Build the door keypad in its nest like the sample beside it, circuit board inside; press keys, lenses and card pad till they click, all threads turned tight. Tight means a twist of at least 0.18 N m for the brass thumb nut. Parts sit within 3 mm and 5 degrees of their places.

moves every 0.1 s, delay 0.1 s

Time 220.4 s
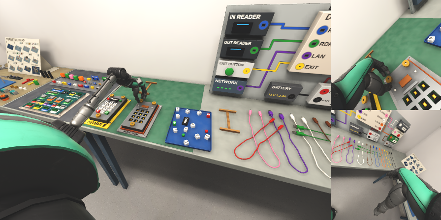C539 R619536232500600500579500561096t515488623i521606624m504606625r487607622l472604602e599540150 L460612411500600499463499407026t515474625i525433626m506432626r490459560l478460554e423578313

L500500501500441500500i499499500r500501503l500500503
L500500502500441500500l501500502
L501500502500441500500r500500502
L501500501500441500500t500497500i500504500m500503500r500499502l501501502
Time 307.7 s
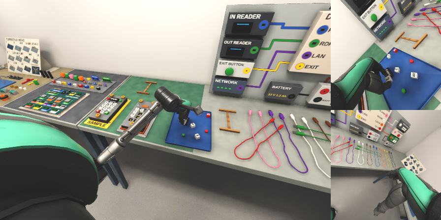C539 R619536232500600500579500561096t515488623i521606624m504606625r487607622l472604602e599540150 L516610364503600506448507415005t515468624i515439625m506456568r491460560l479461554e438599297

L464499520504462498500
L463500521505461498500m500500497
L463501521505461499500t502485495m500500497r500499499l500499499
L464500521505461499500
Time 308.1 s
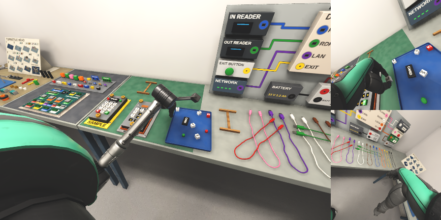C539 R619536232500600500579500561096t515488623i521606624m504606625r487607622l472604602e599540150 L500606373501599514504514401005t515467624i515439625m506456565r490460558l479460552e441600294

L464500521504461499500e515498508
L463500521504461499500m500499500r500499499l500499499
L464500521505462499500
L466501520505464499500
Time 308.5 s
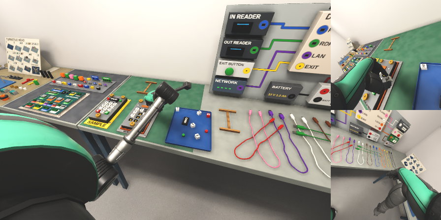C539 R619536232500600500579500561096t515488623i521606624m504606625r487607622l472604602e599540150 L484606382494598519556519419005t515467624i515439625m507455563r490459557l478459551e447600297

L472502517503471499500r500498499
L480504512502479500500
L488507507501487500500
L495509503501494500500
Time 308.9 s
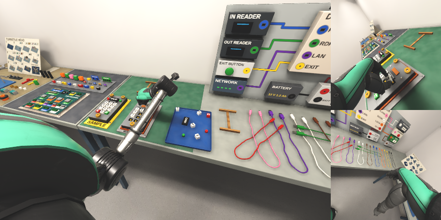C539 R619536232500600500579500561096t515488623i521606624m504606625r487607622l472604602e599540149 L472606388487597520585521451005t515467624i515439625m507455563r490457556l478458551e454597302

L498509501
L500509500
L500506500
L500504500
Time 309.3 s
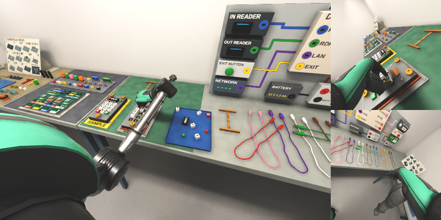C539 R619536232500600500579500561096t515488623i521606624m504606625r487607622l472604602e599540150 L471610389486597520587521456005t515467624i515439625m507455563r490457555l478458551e455597301

hold
hold
hold
L499504499501494499500
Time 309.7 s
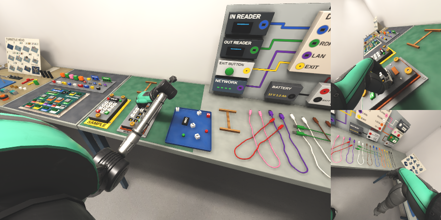C539 R619536232500600500579500561096t515488623i521606624m504606625r487607622l472604602e599540150 L471611389486597520587521456005t515467624i515439625m507455563r490457555l478458551e454598301

L499507499501489498500
L500506499501491499500e513500499
L500504500e511501496
L500504500
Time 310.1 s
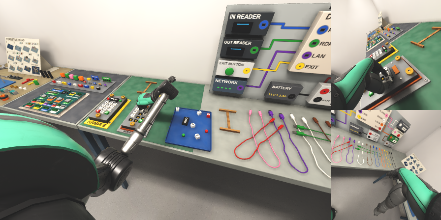C539 R619536232500600500579500561096t515488623i521606624m504606625r487607622l472604602e599540150 L471613389486597520592520465005t515467624i515439625m507455563r490457555l478458551e458597301

L499503500
L500502498
L501502497
L501503498499500499500
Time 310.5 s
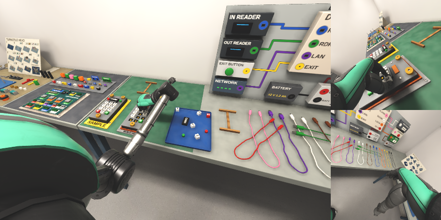C539 R619536232500600500579500561096t515488623i521606624m504606625r487607622l472604602e599540150 L471615389485597520592521466005t515467624i515439625m507455563r490457555l478458551e459598300

L500503500497500498500
L499502502493500496500
L498501504490500495500t502489497i502511497
L498501504490500496500t500496499i500504499
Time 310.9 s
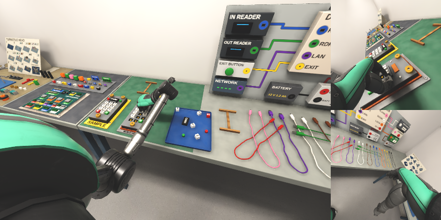C539 R619536232500600500579500561096t515488623i521606624m504606625r487607622l472604602e599540150 L471615389488598515592516465005t515467624i515439625m507455563r490457555l478458551e460597301

L498501504493500497500t500501500i500499500
L498500502496500498500t500501500
Lt500501500i500497500
L499498501t500501499i499496500
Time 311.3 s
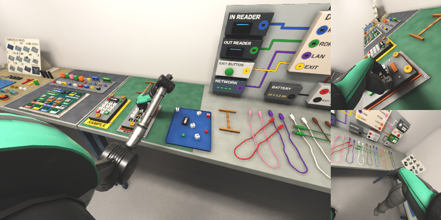C539 R619536232500600500579500561096t515488623i521606624m504606625r487607622l472604602e599540150 L471615389493600505593508464008t515470625i516439625m507455563r490457555l478458551e462595304

L499496501500500499500t500501499i499494500
L499493502498500496500i499494501
L498493502496500494500t500497500i500499501m500502511r500503511l501503509
L499495501496500495500t500496501i500502501
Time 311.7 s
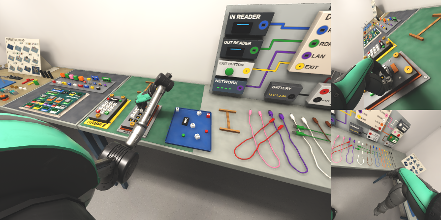C539 R619536232500600500579500561096t515488623i521606624m504606625r487607622l472604602e599540149 L471614390496600503593505464011t515471624i515435625m507455563r490457555l478458551e462594305

L500498500i500505500
Lt500496500i500506500
L500500500t500495500i501506500
Lt500495500i501506500
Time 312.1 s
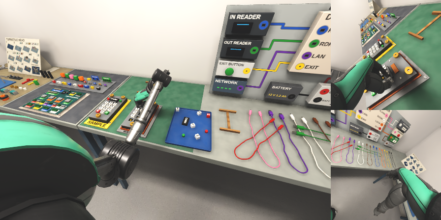C539 R619536232500600500579500561096t515488623i521606624m504606625r487607622l472604602e599540149 L471613390500600500593499464004t515467625i515438626m507457574r490460566l479461560e463593306

L500501500t500495500i501506500
L500503500t500495500i501506500
L500505500t500495500i501506500
L500505500t500496499i500505499
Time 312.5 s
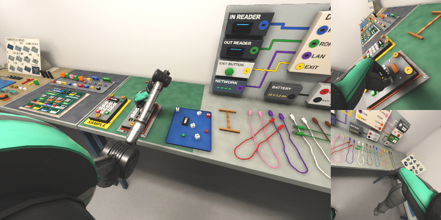C539 R619536232500600500579500561096t515488623i521606624m504606625r487607622l472604602e599540149 L471614390500600500593500463000t515461625i516445626m507457574r490460566l479461560e463593306

L499506500t501492497i501509497m500500498r500500498l500500498
L499506500m500500497r500500497
Lm500500497l500500497
Lm500500497r500500497
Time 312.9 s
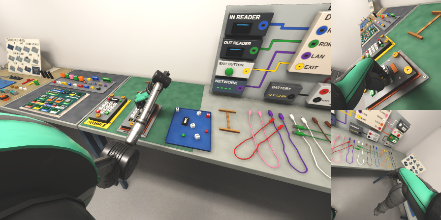C539 R619536232500600500579500561096t515488623i521606624m504606625r487607622l472604602e599540150 L471614390500600500593500463000t514461625i516448626m507457572r490460565l479461558e462593306

Ll500499498
L500505500i501507497m500500498
L500502500t501497499i500501499m499500500l501500500
L500499500t501507500i499491500m500500503r500500502l500500502
L500495500t500513500i498482501m500500505l500501504
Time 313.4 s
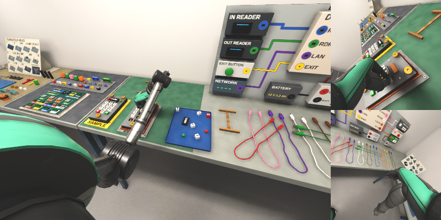C539 R619536232500600500579500561096t515488623i521606624m504606625r487607622l472604602e599540150 L471614390501600500593499464000t515461625i517448626m506457569r490460562l479461556e463593306

L500490500t500514500i498483499
L503482500501505500500t500509500i499489499r500500502l500500502
L507477501501513500500i500497499
L513485503501524500500r500500502
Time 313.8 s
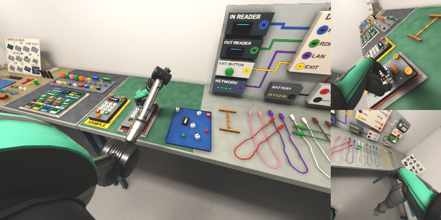C539 R619536232500600500579500561096t515488623i521606624m504606625r487607622l472604602e599540149 L472609390501600500591500459015t515474624i515432625m506457574r490460565l478461560e463593307

L518496504501533500500
L521502505501538500500
L522503505501539500500e481508492
L522503504502539500500e480506494
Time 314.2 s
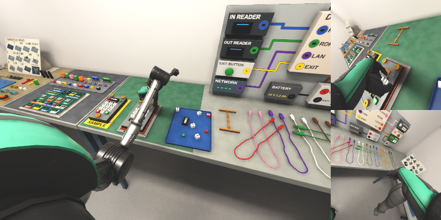C539 R619536232500600500579500561096t515488623i521606624m504606625r487607622l472604602e599540149 L479607392501600501561500421016t515475624i515431625m506457574r490460566l478461560e458595304

L522503504502539500500e481504495
L521502505502539500500
L521502505501538499500
L521503505501538499500
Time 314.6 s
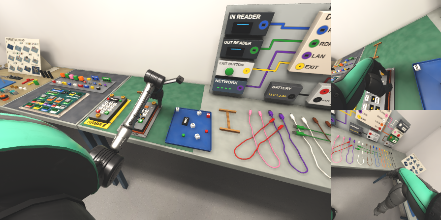C539 R619536232500600500579500561096t515488623i521606624m504606625r487607622l472604602e599540150 L488608394501600502509502400016t515475624i515431625m506457574r490460566l478461560e450596303

L520503506501539499500
L521503506501539499500
L521503506501539499500
L520503506502539499500
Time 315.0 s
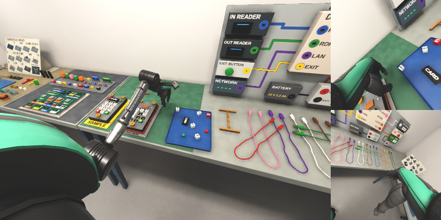C539 R619536232500600500579500561096t515488623i521606624m504606625r487607622l472604602e599540150 L498609397502600502454503411016t515475624i515431625m506457574r490460566l478461560e446593306

L520502506502538499500
L520502506501538499500
L520503506501538499500
L518505506501534499500
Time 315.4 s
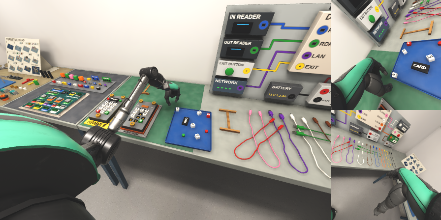C539 R619536232500600500579500561096t515488623i521606624m504606625r487607622l472604602e599540150 L506610399504600502414504450016t515475624i515431625m506457574r490460566l478461560e448586314

L515507505501528500500
L509509503501517500500
L504509501501507500500
L500507500
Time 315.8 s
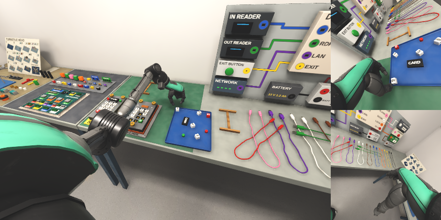C539 R619536232500600500579500561096t515488623i521606624m504606625r487607622l472604602e599540149 L512613400505600501402505481016t515475624i515431625m506457574r490460566l478461560e455576322

L499504500
hold
L500501500
hold
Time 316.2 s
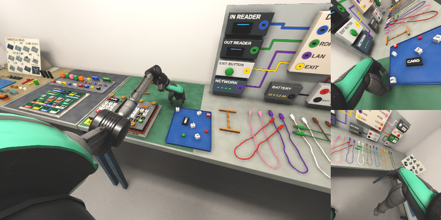C539 R619536232500600500579500561096t515488623i521606624m504606625r487607622l472604602e599540149 L512616401505600501402505482016t515475624i515431625m506457574r490460566l478461560e456576322

hold
hold
L501505499500501500500
L501511498500502500500
L501514498
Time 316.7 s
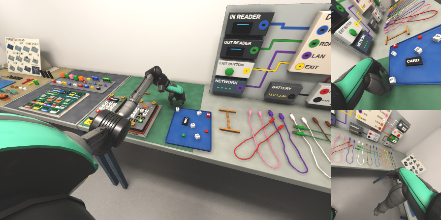C539 R619536232500600500579500561096t515488623i521606624m504606625r487607622l472604602e599540150 L512617400505600501402505483016t515475624i515431625m506457574r490460566l478461560e456576322

L500513499t500497500i500502500
L500508500t500491500i500507500
Lt500489500i501511500
Lt500495499i500504499
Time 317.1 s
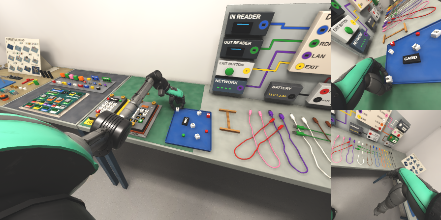C539 R619536232500600500579500561096t515488623i521606624m504606625r487607622l472604602e599540149 L512622400505600501401505484010t515471625i515435625m506457574r490460566l478461560e457577321

Lt501489497i501508498m500500498r500500497l501500498
Lt502485495i502512496m500500497
L500498500i502513496l501500497
L500486500t501486496i502513496m500500497r500500497l501500497
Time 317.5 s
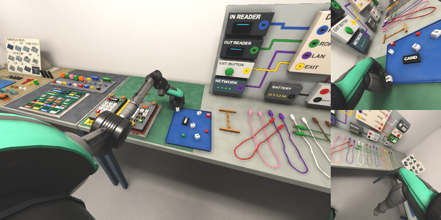C539 R619536232500600500579500561096t515488623i521606624m504606625r487607622l472604602e599540150 L512621400505600501401505484005t515467624i515438625m507456572r490460564l479461558e457577321

L498472498499501499500m500500497
L485463493498503499500m500500497r500500497l500500498
L469465485497504498500m500500497r499500497l500500498
L453478479495506497500
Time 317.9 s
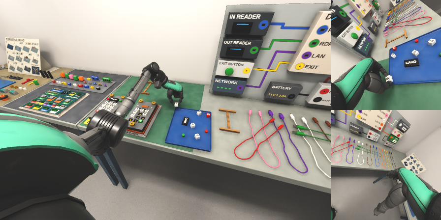C539 R619536232500600500579500561096t515488623i521606624m504606625r487607622l472604602e599540149 L510612399506600500401506486004t515467624i515438625m507456569r491460561l479461555e454576322

L444492475494508496500m500500497r500499497l500499498
L440499473493508496500
L441500473493508496500m500500497r500499498l500499498
L444500475493508497500
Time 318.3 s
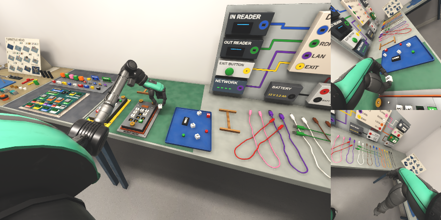C539 R619536232500600500579500561096t515488623i521606624m504606625r487607622l472604602e599540149 L486606387511599491401511496005t515467624i515438625m507456565r490459558l479460553e439581317

L451501478494507497500e469499489
L465504484495505498500m500499499r500499499l500499499e475497491
L479507490497503499500e482496494
L491510495e489497497
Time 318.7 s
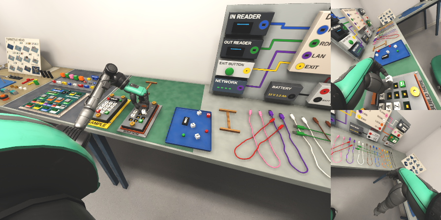C539 R619536232500600500579500561096t515488623i521606624m504606625r487607622l472604602e599540150 L468606379515598483401515503005t515467624i515438625m507456563r490459556l478459551e427581312

L497511498499501500500r499498499e494498498
L499511499e498500499
L499510500
L500507500
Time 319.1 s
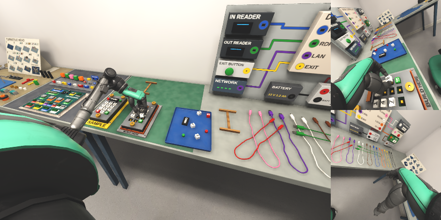C539 R619536232500600500579500561096t515488623i521606624m504606625r487607622l472604602e599540149 L466610378514597482401515504005t515467624i515438625m507455563r490457556l478458551e423581311

L500504500
hold
L500501500
hold
